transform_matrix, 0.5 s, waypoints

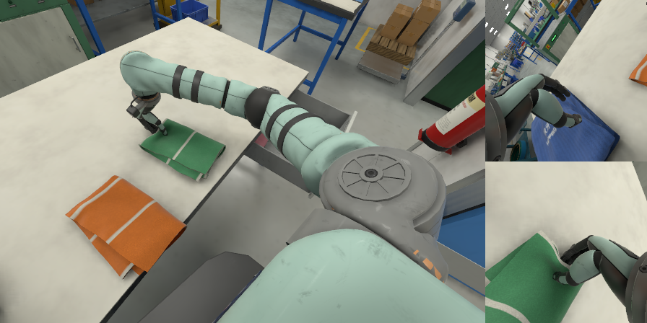R 574 -190 818, -44 -23 -87, 82 30 -49, 19, tips 13 21 105, 17 53 105, 3 51 105. L 431 240 1002, 0 0 -100, -100 0 0, 40, tips 13 -13 104, 18 -65 105, 3 -66 105. Base. Head -43 49. Camera 142 -53 1307, 34 -45 -83, -67 -73 12
right matrix: -0.376 0.818 -0.436 0.574 0.925 0.302 -0.231 -0.190 -0.058 -0.490 -0.870 0.818; gripper: 0.019; thumb: 0.013 0.021 0.105; index: 0.017 0.053 0.105; middle: 0.003 0.051 0.105
left matrix: -0.002 -1.000 -0.001 0.431 -1.000 0.002 -0.003 0.240 0.003 0.001 -1.000 1.002; gripper: 0.040; thumb: 0.013 -0.013 0.104; index: 0.018 -0.065 0.105; middle: 0.003 -0.066 0.105
base: 0.000 0.000 0.000
head: -0.751 0.851

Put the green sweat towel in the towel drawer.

right matrix: -0.377 0.811 -0.446 0.569 0.924 0.300 -0.236 -0.192 -0.057 -0.502 -0.863 0.823; gripper: 0.000; thumb: 0.013 0.030 0.105; index: 0.017 0.043 0.106; middle: 0.003 0.041 0.106
left thumb: 0.013 -0.013 0.105; index: 0.018 -0.066 0.106
head: -0.749 0.851
